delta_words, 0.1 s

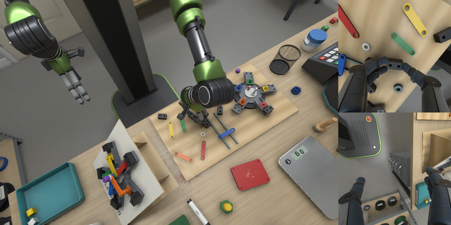R -363 534 361, 15 96 -25, 47 -29 -83, 126, tips 0 -75 146, 12 74 147, -12 74 147. L 38 653 291, 2 100 -3, -76 3 65, 28, tips 0 23 145, 12 -22 147, -12 -22 147. Base. Camera 697, -7 90 42, 100 8 0

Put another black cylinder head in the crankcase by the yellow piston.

R right 0 tipaway 0i500500500m500500500 L right 5 up 47 away 2 tipnear 3 ccw 2 close 15t500496499i500504499m500503499 B500500500
